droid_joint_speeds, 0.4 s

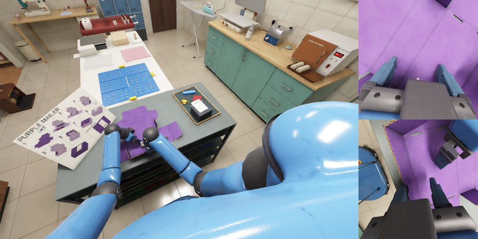R joints -26 8 100 3 -90 -62, 497 -4 60, 25 17 -95, 97 -6 25, 51. L joints -9 26 64 22 -77 -59, 622 46 20, 18 -39 -90, -91 -41 0, 94. Torso joints 760. Base. Camera 95 -31 818, 55 -25 -80, -42 -91 0

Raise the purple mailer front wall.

[0.22, 0.30, -0.50, 0.42, -0.23, -0.19, 0.84, 0.00, 0.01, -0.02, 0.00, 0.00, 0.00, 0.00, -0.001, 0.000, 0.000, 0.000]
